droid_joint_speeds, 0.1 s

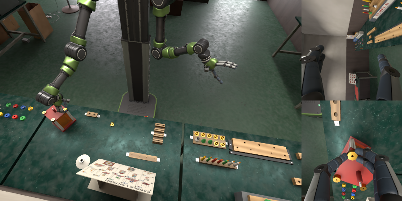R joints 19 36 39 -18 -111 -28, 556 -416 186, 1 0 -100, 99 15 1, 16, tips 0 -17 145, 12 16 146, -12 16 146. L joints 60 -5 132 0 -85 0, 340 664 512, 49 86 -14, -8 -12 -99, 126, tips 0 75 145, 12 -74 147, -12 -74 147. Torso joints 832. Base. Camera 1081 280 1176, -58 -6 -81, -14 99 3

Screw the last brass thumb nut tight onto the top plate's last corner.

[0.22, 0.01, -0.01, 1.10, -0.03, 1.63, 0.99, 0.000, 0.000, 0.000, 0.000, 0.000, 0.000, 0.000, 0.000, 0.000, 0.01, 0.00, 0.00, 0.00, 0.00, 0.00, 0.00, 0.000, 0.000, 0.000, 0.000, 0.000, 0.000, 0.000, 0.000, 0.000, 0.000, 0.000, 0.000, 0.00]
